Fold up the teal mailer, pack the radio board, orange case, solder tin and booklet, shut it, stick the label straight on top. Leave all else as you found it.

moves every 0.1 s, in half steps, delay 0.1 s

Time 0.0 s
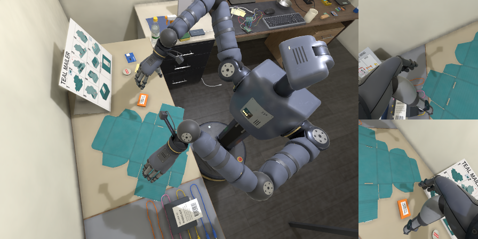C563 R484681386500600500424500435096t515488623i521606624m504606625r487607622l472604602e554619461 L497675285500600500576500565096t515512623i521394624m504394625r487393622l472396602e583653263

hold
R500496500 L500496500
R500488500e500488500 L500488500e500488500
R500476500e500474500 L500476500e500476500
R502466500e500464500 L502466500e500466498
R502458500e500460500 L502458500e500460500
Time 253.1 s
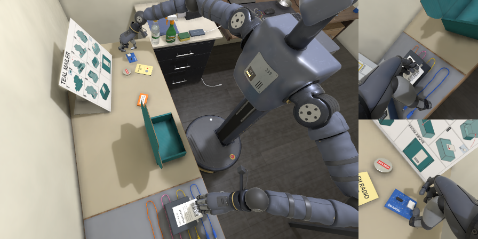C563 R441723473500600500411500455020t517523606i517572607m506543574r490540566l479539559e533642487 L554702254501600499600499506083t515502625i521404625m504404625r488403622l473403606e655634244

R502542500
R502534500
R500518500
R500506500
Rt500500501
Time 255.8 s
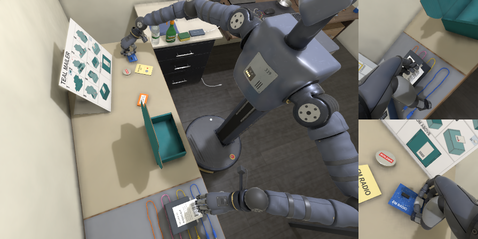C563 R442726472500600500410500456007t518531606i518562608m506544565r490540558l478541553e534642487 L554702254502600499600498506083t515502625i521404625m504404625r488403622l473403606e655634244

R541458436i501493497m500501498r500501499l500501499
R550470417
R555476408498502500500
R556476406r499501499
R556476406
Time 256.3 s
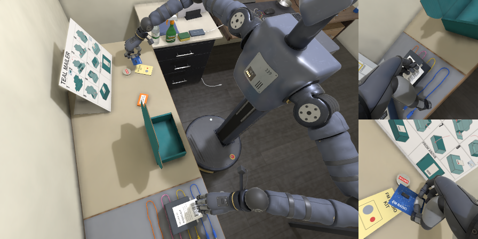C563 R454717451500600500410500457007t518531606i518562608m506545563r490541557l478542551e539630493 L554702254502600499600499506083t515502625i521404625m504404625r488403622l473403606e655634244

R556478406500504498500
R556478406
R554478405
R554478405498502500500
R555478408498504500500
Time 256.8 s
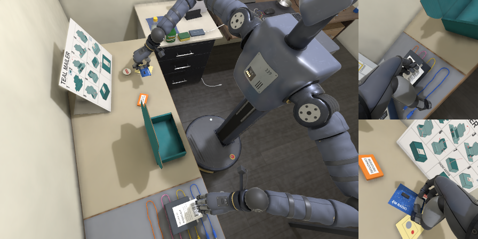C563 R468711428500600500409500459007t518531606i518562608m506545563r490542556l478542551e539630493 L554702254502600499600499506083t515502625i521404625m504404625r488403622l473403606e655634244

R555478408e477534478
R554476405500502500500e470540471
R554478405500502500500
R554482405
R550486403500502500500
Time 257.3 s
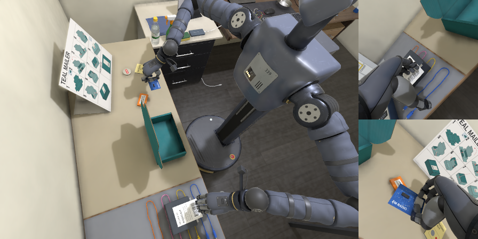C563 R484705401500600500408500461007t518531606i518562608m506545563r490542556l478542551e532641487 L554702254502600499600499506083t515502625i521404625m504404625r488403622l473403606e655634244

R546490400
R545498398500502498500
R539504397
R535510396500502500500e469562392
R533512396e475552387
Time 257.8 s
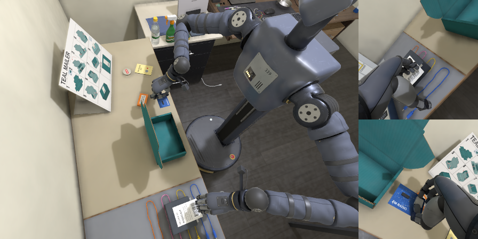C563 R497703373501600500407500463007t518531606i518562608m506545563r490542556l478542551e523662464 L554702254502600499600499506083t515502625i521404625m504404625r488403622l473403606e655634244

R533514396500502500500e484546386
R530518399500502500500e493540390
R516532413500502500500e502530409
R500548433e508524436
R484566461e513520470
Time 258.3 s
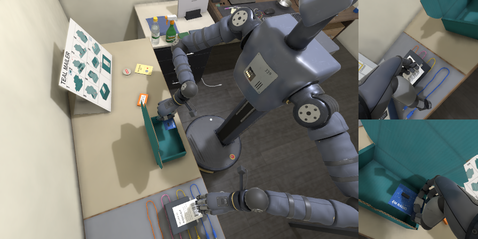C563 R504708346501600500406501465007t518531606i518562608m506545563r490542556l478542551e519674435 L554702254501600499600499506083t515502625i521404625m504404625r488403622l473403606e655634244

R474580484e515518492
R479576495e514516500
R488564500e514514502
R496550501e512512502
R500534500t500503498i501495497r500501499e510508500
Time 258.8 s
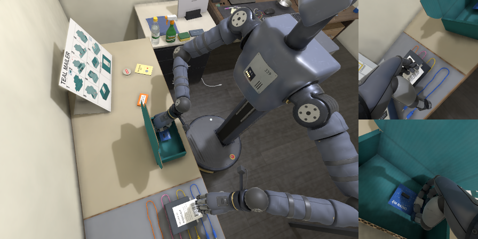C563 R500729340501600500406501465007t518531606i518562608m506545563r490542556l478542551e523679430 L554702254502600499600499506083t515502625i521404625m504404625r488403622l473403606e655634244

R500516500t500501499i500498499r500501500
R500506502t500499500i500501500r500499500 L500500500
Rt500497500i500502500r500499500
Rt500496500i500504500
Rt499495502i499505501
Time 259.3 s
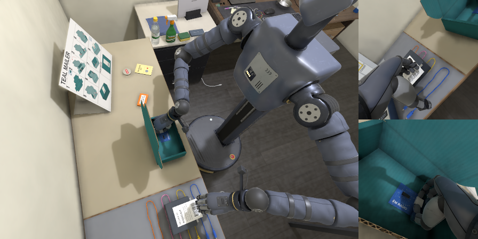C563 R500732339500600499406500465009t518530606i518563607m506545563r490542556l478542551e524679430 L554702254501600499600499506083t515502625i521404625m504404625r488403622l473403606e655634244

R500502502t499493502i498509501m500499505r500500503l501498502
Rt499493502i498509501m500498507r500499503l500499503
Rt499493500m500499509r500499507l501498506
Rt500495499m500500506
Ri500498500m500501504l500500503
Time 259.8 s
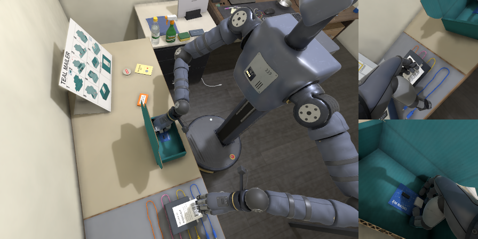C563 R500732339501600499406500465020t517523607i516573608m506543570r490541560l478540555e524679430 L554702254501600499600499506083t515502625i521404625m504404625r488403622l473403606e655634244

Rt500498500r500500502l500500502
Rt500499500r500500502l500500502
Rt499500500m500500501r500500502
Rt500501500
hold
R500496500t500500501i500498499
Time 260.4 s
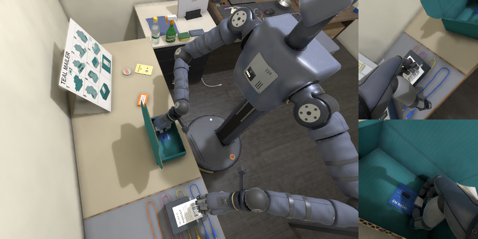C563 R500732340501600500406501465021t516521606i517571608m506544574r490540566l478539559e524679430 L554702254501600499600499506083t515502625i521404625m504404625r488403622l473403606e655634244

R502470502t500502500i501495498m500500498r500500499l501500499
R506440503t500505499i501493498m500500497r500500497l501500497
R517418507t501506498m500500497
R526410512500502500500t500500501i499505501m500500502r500500501l500500501e481480503
R521424532500506500500t500497501m500500502l500500502e483480516
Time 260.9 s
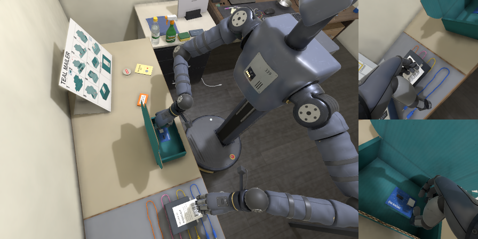C563 R503718341501600499406500465013t517526605i518564606m506544571r490540563l479539557e522677431 L554702254502600499600499506083t515502625i521404625m504404625r488403622l473403606e655634244

R510442552502508500500t500495501i499508501m500500502
R493464570502512500500t499496500i499505500m500500501r500500501l500500501
R479482582500518500500t499496500i499504500
R474492587500518498500t499496500i499504500
R474492585500518498500t500496501i500504500e506474574
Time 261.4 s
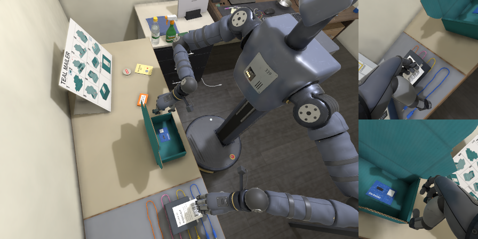C563 R501706361500600499402500478025t516519606i516575607m506543574r490540566l478539559e521672447 L554702254501600499600499506083t515502625i521404625m504404625r488403622l473403606e655634244

R473492583500518500500t500496502i500504501e509470570
R471494580500518500500t499496503i499504503e514470567
R466496574502518500500t499496504i499504505e513472559
R459498564502518500500t499496504i499504506e509472546
R447504550500518500500t500495506i500504506
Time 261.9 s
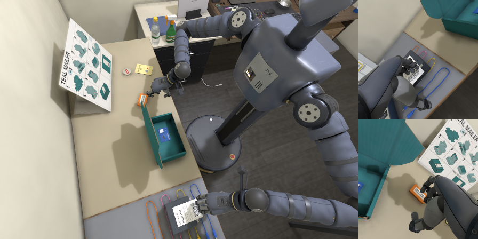C563 R493705380500600500400500494034t515513610i515581611m506543574r490540566l478539559e523665462 L554702254501600499600499506083t515502625i521404625m504404625r488403622l473403606e655634244

R437512537500518500500t500497505i500503505
R428520521500518500500t500497507i500503506
R424526508500518500500t500498504i500502504
R443536503500512500500t500497504i500502503
R467540501502508502500
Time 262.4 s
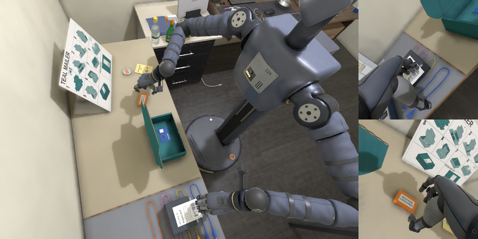C563 R474710387501600499401501511042t515508618i515587620m506543574r490540566l478539559e523663463 L554702254501600499600499506083t515502625i521404625m504404625r488403622l473403606e655634244

R486526500
Ri500500501
hold
R502500500
hold
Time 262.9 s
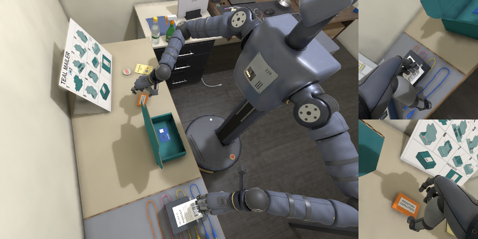C563 R472714387500600500401500513044t515506620i515588622m506543574r490540566l478539559e523665461 L554702254502600499600499506083t515502625i521404625m504404625r488403622l473403606e655634244

Rt500498501i501503501m500500504
Rt501494503i503508503m499505522
Rt503487504i505511504m499528544
Rt499485502i506514501m500552544
Rt500488500i506509500m501552528
Rt498494499i504506499m502538508
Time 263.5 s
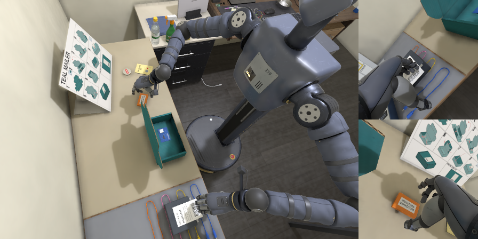C563 R472714387500600500401500513075t517494624i520600625m505567617r490540566l478539559e523665461 L554702254501600499600499506083t515502625i521404625m504404625r488403622l473403606e655634244

Rm501518500
hold
Rt500504501i500496501m500496499
R500504500t500511501i500488501m500488500
R498510500t500512501i500487501m500487500
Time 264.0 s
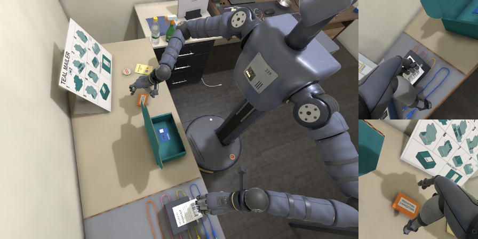C563 R472714387500600500401500513096t515489623i524605624m506605625r490540566l478539559e523665461 L554702254501600499600499506083t515502625i521404625m504404625r488403622l473403606e655634244

R500512500t500513500i500488500m500488500
R500512500t500505500i500495500m500495500
R500512500t500505500i500495500m500496500
R500510502t500506500m500497500
R500510502t500503500m500498500
